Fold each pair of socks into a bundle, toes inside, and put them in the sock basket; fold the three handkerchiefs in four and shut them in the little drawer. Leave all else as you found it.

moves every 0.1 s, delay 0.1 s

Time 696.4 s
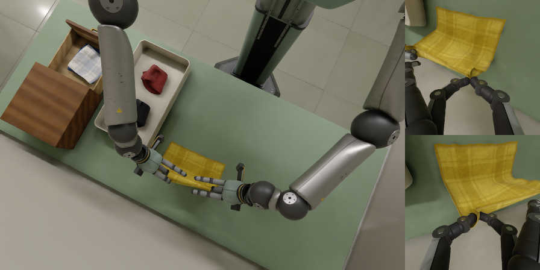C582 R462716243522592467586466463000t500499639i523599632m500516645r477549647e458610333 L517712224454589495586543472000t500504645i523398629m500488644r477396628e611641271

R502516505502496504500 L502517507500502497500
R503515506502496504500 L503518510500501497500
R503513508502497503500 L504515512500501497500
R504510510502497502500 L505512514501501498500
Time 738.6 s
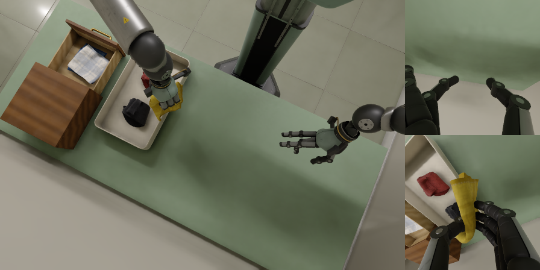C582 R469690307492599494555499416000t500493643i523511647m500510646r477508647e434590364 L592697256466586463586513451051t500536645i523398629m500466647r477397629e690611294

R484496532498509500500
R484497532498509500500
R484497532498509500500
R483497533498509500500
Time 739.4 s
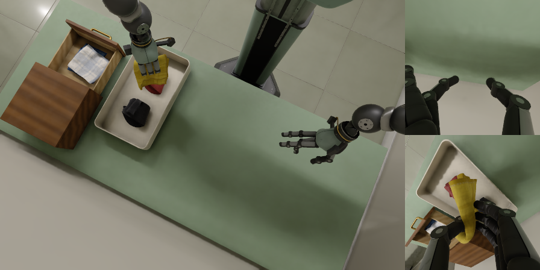C582 R454688336490599490530494405000t500493643i523511647m500510646r477508647e428592402 L592697256466586463586513451051t500536645i523398629m500466647r477397629e690611294

R482498531498509500500
R481498531498509500500
R480498531498509500500
R481498531498509500500
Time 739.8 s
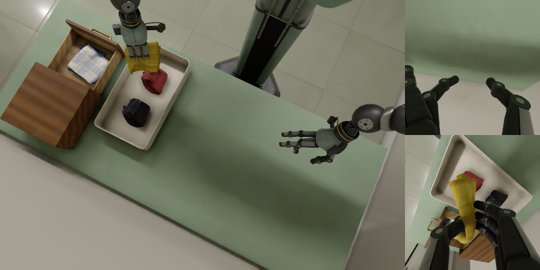C582 R446687349489599489516490402000t500493643i523511647m500510646r477508647e432593423 L592697256466586463586513451051t500536645i523398629m500466647r477397629e690611294

R480498531498509500500
R479498529498509500500
R479499528499510500500
R478499528498510500500e521506529
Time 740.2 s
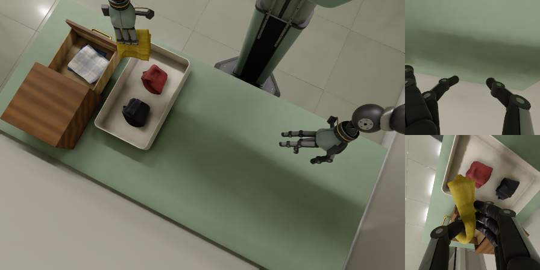C582 R436687363487598487503487401000t500493643i523511647m500510646r477508647e441595442 L592697256466586463586513451051t500536645i523398629m500466647r477397629e689611294

R478499526498509500500
R477499526498509500500
R476499525498509500500
R475500524498508499500
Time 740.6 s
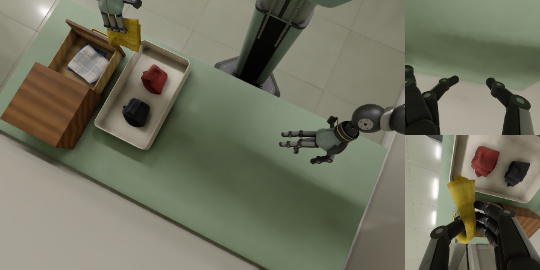C582 R426687374486598486488484402000t500493643i523511647m500510646r477508647e449596453 L592697256466586463586513451051t500536645i523398629m500466647r477397629e689611294

R476502523497507499500
R475504523497507499500e512504511
R475505523498507498500e508506507
R474506523497507498500
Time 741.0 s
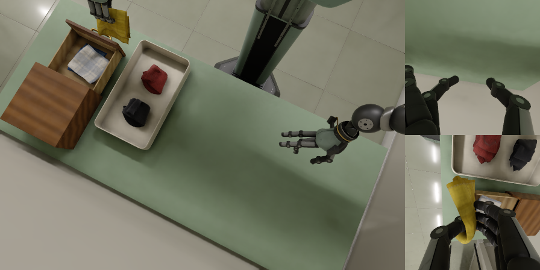C582 R415688385486598484477481405000t500493643i523511647m500510646r477508647e455597460 L592697256466586463586513451051t500536645i523398629m500466647r477397629e689611294

R473507523497507498500
R473508522497507498500
R473509521497507498500
R475509520498507498500
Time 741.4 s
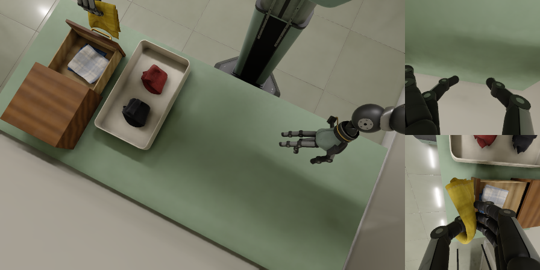C582 R403691394488597481466478409000t500493643i523511647m500510646r477508647e457598461 L592697256466586463586513451051t500536645i523398629m500466647r477397629e689611294

R477508518498507499500e496503496
R481506514498505499500e495505495
R486504510499503499500
R494501505500502500500
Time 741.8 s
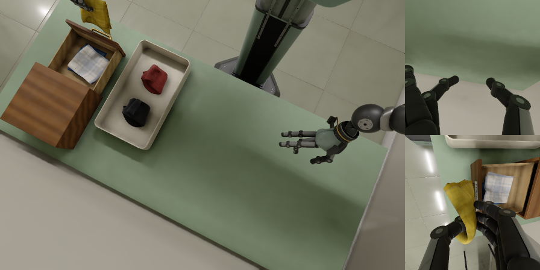C582 R392695402489597478457476413000t500493643i523511647m500510646r477508647e455599459 L592697256466586463586513451051t500536645i523398629m500466647r477397629e689611294

hold
hold
R501499501
hold
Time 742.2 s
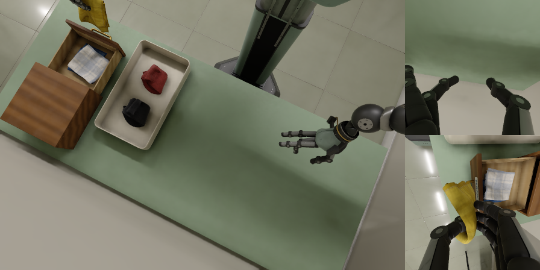C582 R390696403489597479455476414000t500493643i523511647m500510646r477508647e454599458 L592697256466587463586513451051t500536645i523398629m500466647r477397629e689611294

hold
R501499500
hold
hold
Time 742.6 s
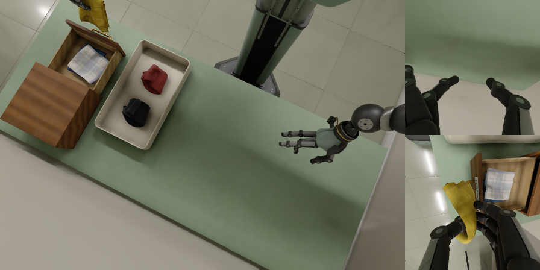C582 R390696403489597479455476414000t500493643i523511647m500510646r477508647e454599458 L592697256466587463586513451051t500536645i523398629m500466647r477397629e689611294

hold
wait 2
R500501498
R498503495
R496505491
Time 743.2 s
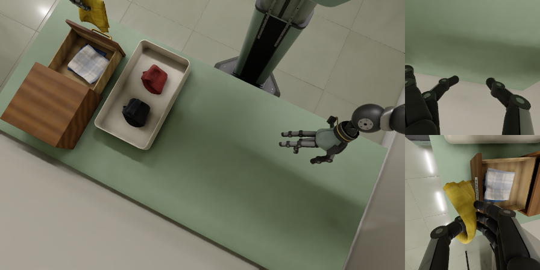C582 R390696403489597479455476414000t500493643i523511647m500510646r477508647e454599458 L592697256466586463586513451051t500536645i523398629m500466647r477397629e689611294

R495507489
R494509487
R494509487
R494509487
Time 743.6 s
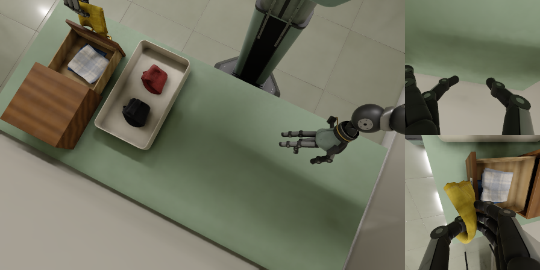C582 R387700398489597479455476414000t500493643i523511647m500510646r477508647e449598453 L592697256466587463586513451051t500536645i523398629m500466647r477397629e689611294

R494509487
R493509486
R493510486
R493510487
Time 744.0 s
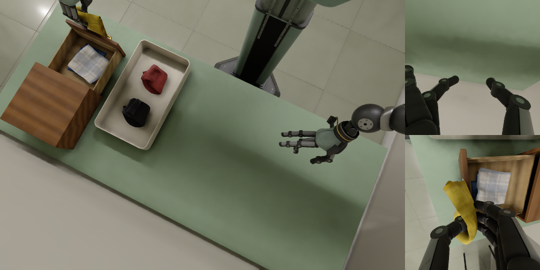C582 R384704391489597479455476414000t500493643i523511647m500510646r477508647e444597446 L592697256466586463586513451051t500536645i523398629m500466647r477397629e689611294

R494510487
R494510486
R494509486
R493509486
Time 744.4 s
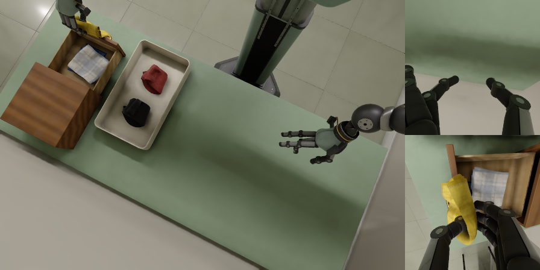C582 R381710385489597479455476414000t500493643i523511647m500510646r477508647e438596437 L592697256466587463586513451051t500536645i523398629m500466647r477397629e689611294

R494510487
R494510487e492503479
R494511487e493507481 Le500502500
R495511487e495507481
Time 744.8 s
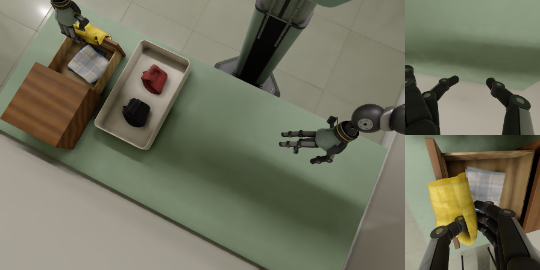C582 R377714379489597479455476414000t500493643i523511647m500510646r477508647e434596428 L592697256466587463586513451051t500536645i523398629m500466647r477397629e689611294

R496512488e496507481
R495511488
R495510490
R496507492
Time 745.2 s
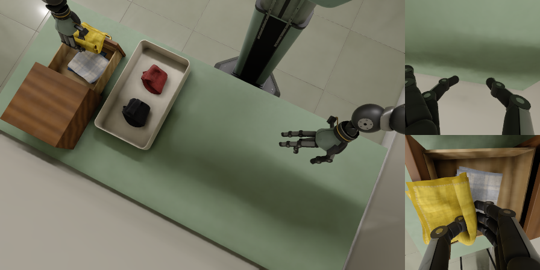C582 R374720373489597479455476414000t500493643i523511647m500510646r477508647e431600419 L592697256466587463586513451051t500536645i523398629m500466647r477397629e689611294

R498505495
R500502498
hold
hold
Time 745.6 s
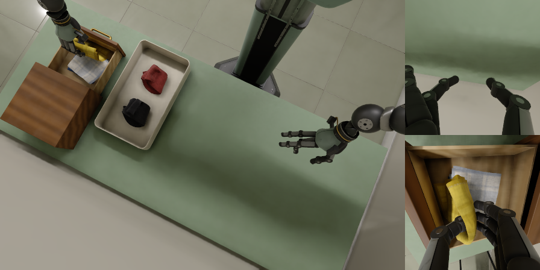C582 R373723370489597479455476414000t500493643i523511647m500510646r477508647e430602415 L592697256466587463586513451051t500536645i523398629m500466647r477397629e690611294

hold
R501498500
R501498499
R501498499
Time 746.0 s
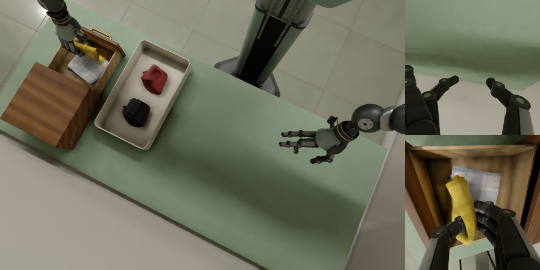C582 R373723370489597479455476414000t500493643i523511647m500510646r477508647e430602415 L592697256466587463586513451051t500536645i523398629m500466647r477397629e690611294

hold
hold
R500500498
R499502495
R497505492
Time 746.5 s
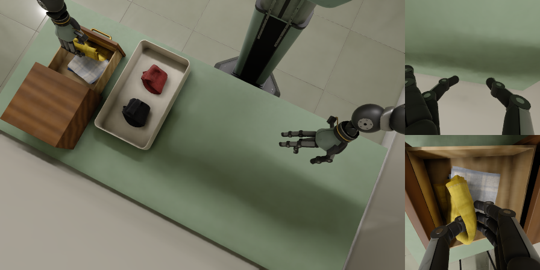C582 R373723369489597479455476414000t500493643i523511647m500510646r477508647e430602414 L592697256466586463586513451051t500536645i523398629m500466647r477397629e690611294

R496506490
R495507489
R495508488
R496509489
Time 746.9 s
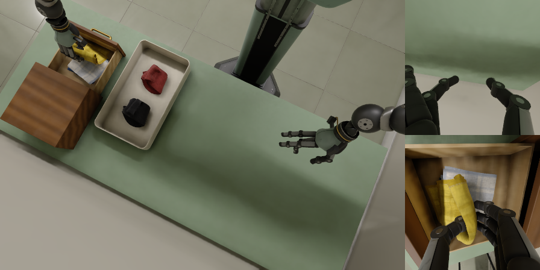C582 R371726365489597479455476414000t500493643i523511647m500510646r477508647e430605408 L592697256466587463586513451051t500536645i523398629m500466647r477397629e690611294

R495509489
R495510490
R496510490
R496510490
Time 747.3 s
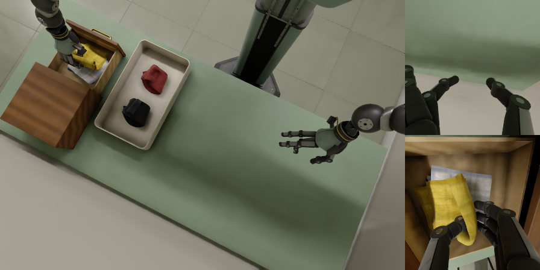C582 R368731360490597479455476414000t500493643i523511647m500510646r477508647e430611400 L592697256466587463586513451051t500536645i523398629m500466647r477397629e690611294

R497509492
R498507494
R499505496499500501500
R500502498
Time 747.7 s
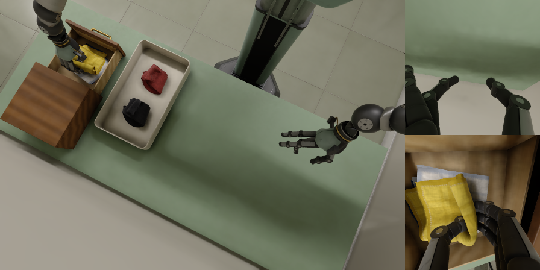C582 R366735356489597479455476414000t500493643i523511647m500510646r477508647e431617393 L592697256466587463586513451051t500536645i523398629m500466647r477397629e690611294

hold
hold
R501499501
hold
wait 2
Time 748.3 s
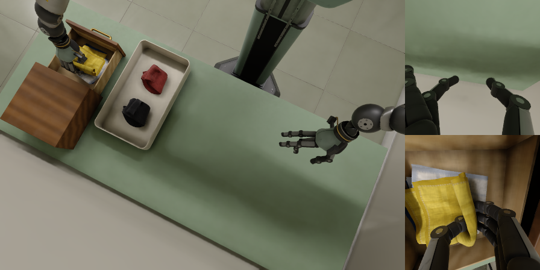C582 R366736356489597478455475414000t500493643i523511647m500510646r477508647e432618393 L592697256466587463586513451051t500536645i523398629m500466647r477397629e690611294

hold
Rt500497501m500501501r500503500
Rt500489502i500503500m500505501r500508500
Rt500484503i500506500m500509501r500511500
Rt500487502m500507501r500507500
Rt500495501m500503500
hold
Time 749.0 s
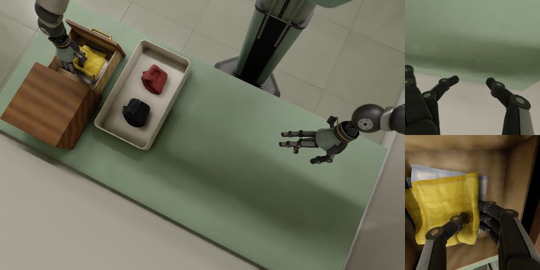C582 R366736356489597478455475414019t500481645i523516647m500517647r477517647e432618393 L592697256466587463586513451051t500536645i523398629m500466647r477397629e690611294

hold
Rt500501500
R500498499
R499498498
R499499498
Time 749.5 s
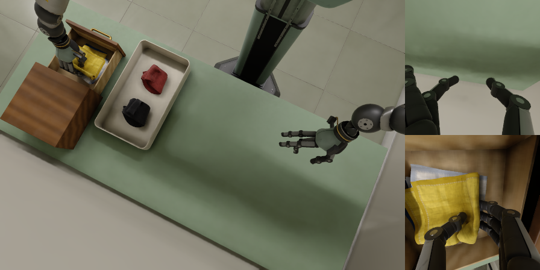C582 R366736355489597478455475414019t500481645i523517647m500517647r477517647e432618392 L592697256466586463586513451051t500536645i523398629m500466647r477397629e690611294

R500499498
R500497496
R499496496
R499495497
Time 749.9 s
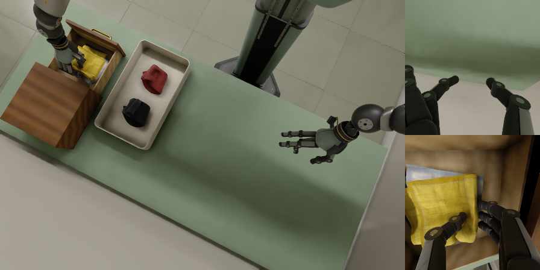C582 R365736354489597478455475414019t500481645i523517647m500517647r477517647e432619391 L592697256466587463586513451051t500536645i523398629m500466647r477397629e690611294

R499495497
R499494496
R499494496
R500494498
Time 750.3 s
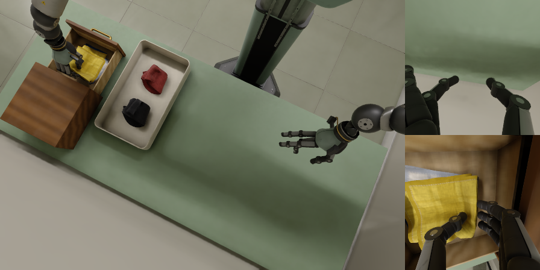C582 R364734352489597478455475414019t500481645i523517647m500517647r477517647e432618389 L592697256466587463586513451051t500536645i523398629m500466647r477397629e690611294

R500492499
R500491500
R501490500
R502489500
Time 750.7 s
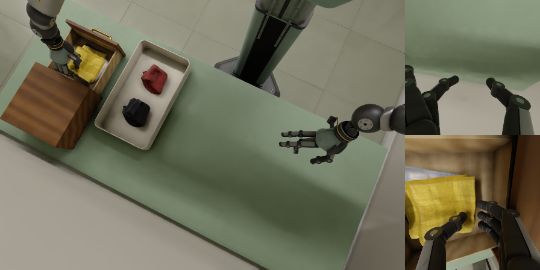C582 R363731351489597478455475414019t500481645i523517647m500517647r477517647e432616390 L592697256466587463586513451051t500536645i523398629m500466647r477397629e690611294

R502487501
R501484503
R503482504
R504481506e495482511
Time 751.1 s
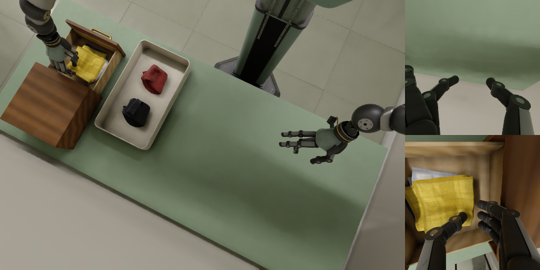C582 R364725352489597478455475414019t500481645i523517647m500517647r477517647e430611393 L592697256466587463586513451051t500536645i523398629m500466647r477397629e690611294

R506481510
R507481512
R507483512
R506486510
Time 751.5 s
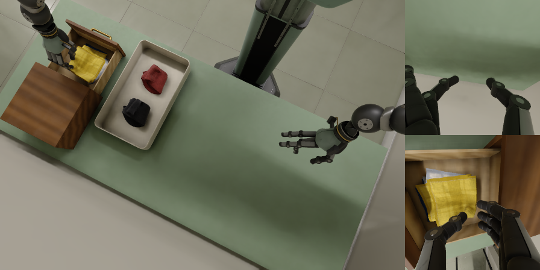C582 R366717356488597478455475414019t500481645i523517647m500517647r477517647e429603402 L592697256466587463586513451051t500536645i523398629m500466647r477397629e690611294

R504491507
R502496503
hold
hold
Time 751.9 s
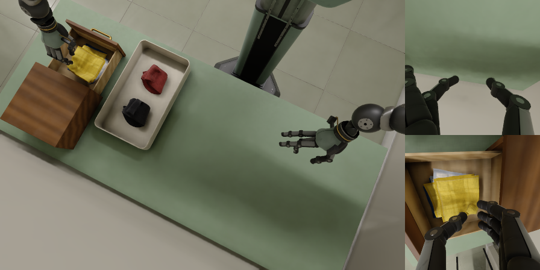C582 R367715358489597478455475414019t500481645i523517647m500517647r477517647e429600407 L592697256466587463586513451051t500536645i523398629m500466647r477397629e690611294

R504497506498500501500t500502500i500498500m500499500r500499500
R508494513496500502500t500506500i500495500m500495500r500495500
R511492521493500503500i500495500
R513492526491500504500t500506500i500494500m500495500r500495500
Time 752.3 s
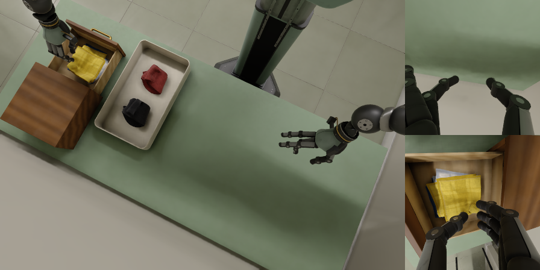C582 R369713361487596474456471415014t500484645i523515647m500515647r477515647e430599412 L592697256466587463586513451051t500536645i523398629m500466647r477397629e690611294

R514493529490500505500t500506500i500494500m500495500r500495500
R515494529489500505500t500506500i500494500m500495500r500495500
R516495528489500505500t500506500i500494500m500495500r500495500
R516498530489500506500t500505500m500494500r500495500
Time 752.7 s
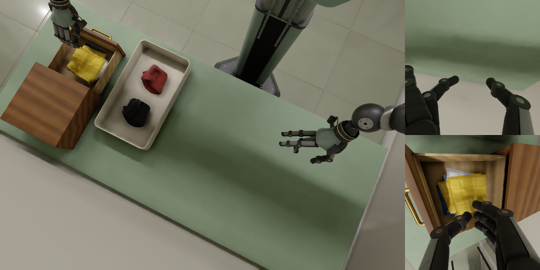C582 R374711373480589460458455421002t500490645i523508647m500509647r477509647e436596433 L592697256466586463586513451051t500536645i523398629m500466647r477397629e690611294

R516500531488500507500t500504498i500497499m500498499r500498499
R517502532486500507500t500513494i500493497m500493497r500493497
R517503534485500507500t500508497i500496499m500495498r500496499e506497510
R516504532486500507500t500503499i500499500m500497499r500499500e497500495
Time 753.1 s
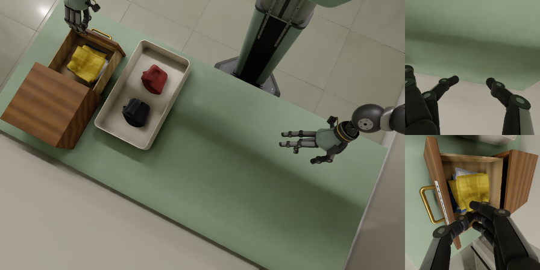C582 R381711387471578444464437431000t500495644i523502646m500508647r477504645e444593446 L592697256466586463586513451051t500536645i523398629m500466647r477397629e689611294

R513505525489500506500t500502499m500496499e491507486
R507503515491500505500t500502499e487513479
R504502512492499505500
R506506511492499505500
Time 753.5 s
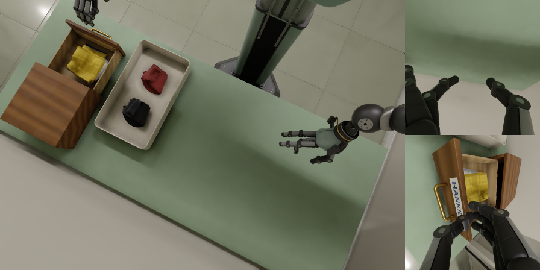C582 R385713397465566434469425442000t500494645i523502646m500509648r477504646e441595442 L592697256466587463586513451051t500536645i523398629m500466647r477397629e689611294

R507513510492500504500
R508519508492500503500
R506522504493500503500
R504525500495500503500t500502499
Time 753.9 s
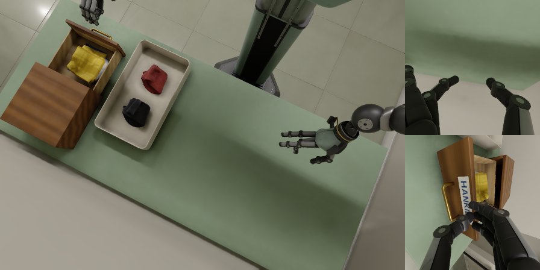C582 R388720401462557427474418450000t500494645i523502646m500508648r477504646e437613428 L592697256466587463586513451051t500536645i523398629m500466647r477397629e689611294

R501521498497500502500e515536500
R499517495e512523504
R498510496e507511503
hold
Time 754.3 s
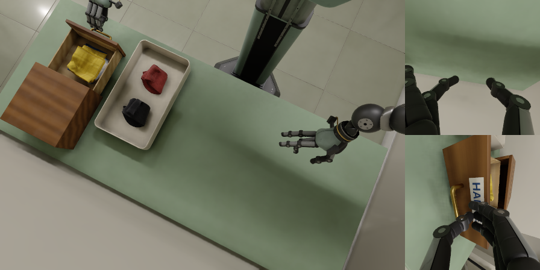C582 R388729399462553424475415453000t500494645i523502646m500508648r477504646e443629427 L592697256466587463586513451051t500536645i523398629m500466647r477397629e689611294

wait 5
Rm500497498
hold
Rm500497499
hold
R500500498
